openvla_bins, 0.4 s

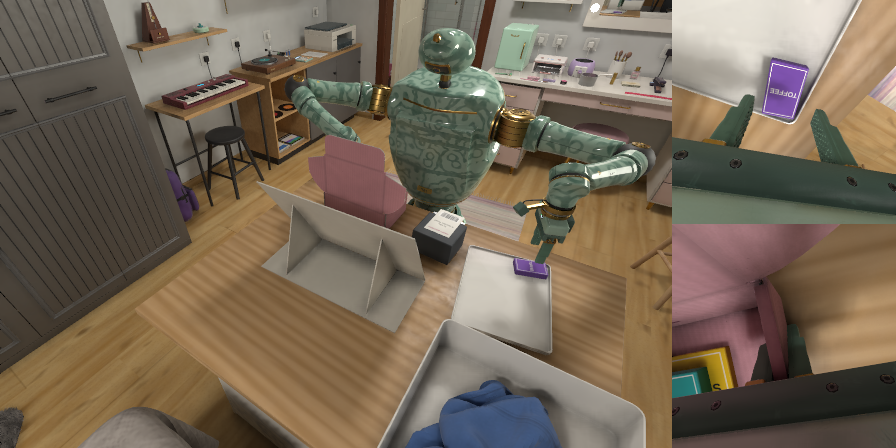R -12 -84 1237, -23 93 29, -82 -34 45, 9. L 532 67 930, 3 78 63, 27 -61 75, 64. Base. Camera 727, -2 -78 -62

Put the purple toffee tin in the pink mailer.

128 128 128 128 128 128 18 128 150 145 128 128 128 141 128 128 128
